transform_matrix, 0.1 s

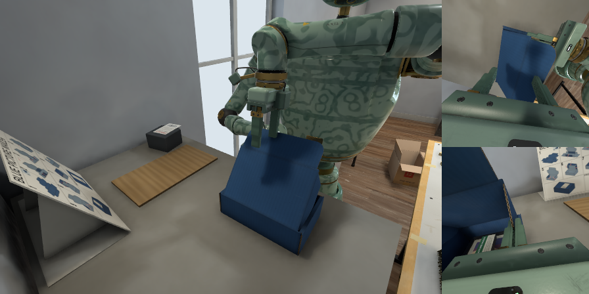R 467 -106 106, 99 -1 -13, -1 -100 -1, 2. L 482 -30 237, 10 1 -99, -99 0 -10, 75. Base. Camera 915 194 474, -67 -57 -48, -62 78 -5
right matrix: 0.130 -0.012 0.991 0.467 -0.009 -1.000 -0.011 -0.106 0.991 -0.008 -0.130 0.106; gripper: 0.002
left matrix: 0.000 -0.995 0.105 0.482 -1.000 0.001 0.008 -0.030 -0.008 -0.105 -0.994 0.237; gripper: 0.075
base: 0.000 0.000 0.000

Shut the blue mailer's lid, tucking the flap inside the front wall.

right matrix: 0.136 -0.011 0.991 0.467 -0.012 -1.000 -0.010 -0.106 0.991 -0.011 -0.137 0.106; gripper: 0.000
left matrix: -0.001 -0.995 0.101 0.473 -1.000 0.002 0.009 -0.030 -0.009 -0.101 -0.995 0.219
